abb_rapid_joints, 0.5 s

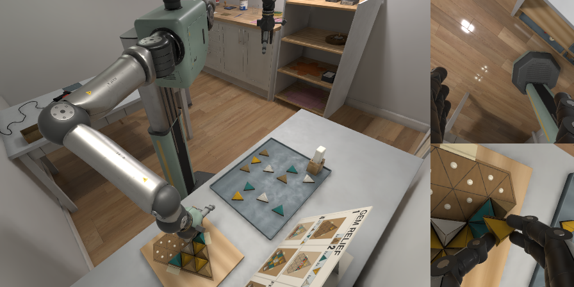R joints 88 104 -119 97 -60 20 3, 259 -545 933, 4 38 -92, 19 90 38, 16, tips 0 -17 145, 23 14 147, 0 16 147, -23 78 145. L joints 0 123 2 128 -69 26 -136, 366 422 1195, 0 0 -100, 0 -100 0, 126, tips 0 76 145, 23 -74 147, 0 -74 147, -23 -74 147. Torso joints 869. Base. Camera 465 -870 1653, -24 69 -68, 96 26 -7
T_ROB_R: MoveAbsJ [88.4,104.0,-119.0,96.6,-60.2,19.6,2.9], vmax, fine, tool0;
T_ROB_R: g_MoveTo 15.5;
T_ROB_R: Set_thumb [0.0,-16.9,144.7];
T_ROB_R: Set_index [23.0,14.0,146.5];
T_ROB_R: Set_middle [0.0,16.4,146.7];
T_ROB_R: Set_ring [-23.0,77.7,145.0];
T_ROB_L: MoveAbsJ [0.0,122.8,1.7,128.2,-69.3,26.2,-136.4], vmax, fine, tool0;
T_ROB_L: g_MoveTo 126.1;
T_ROB_L: Set_thumb [0.0,75.7,144.9];
T_ROB_L: Set_index [23.0,-74.0,146.6];
T_ROB_L: Set_middle [0.0,-74.0,146.6];
T_ROB_L: Set_ring [-23.0,-74.0,146.6];
Set_torso [868.7];
Set_base [0.0,0.0,0.0];

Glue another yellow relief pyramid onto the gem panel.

T_ROB_R: MoveAbsJ [85.0,103.4,-121.0,89.1,-59.5,26.4,-6.0], vmax, fine, tool0;
T_ROB_R: g_MoveTo 0.9;
T_ROB_R: Set_thumb [0.0,-11.4,142.7];
T_ROB_R: Set_index [23.0,10.5,145.5];
T_ROB_R: Set_middle [0.0,9.4,144.7];
T_ROB_R: Set_ring [-23.0,78.5,144.8];
Set_base [0.0,0.1,0.0];
